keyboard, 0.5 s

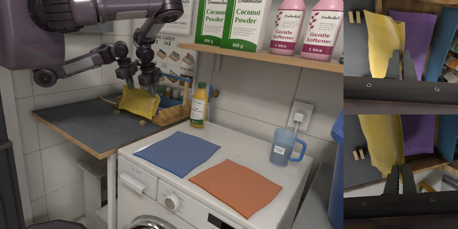R -62 324 1145, 22 94 27, 59 -35 73, 6. L -188 324 1249, 22 94 28, 59 -35 73, 4. Base. Camera 1321, 3 35 94, 100 -8 0

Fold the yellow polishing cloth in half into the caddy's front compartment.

R> d28 f24 w34 i1 l1 z2 L> d27 f24 w34 i1 l1 x4
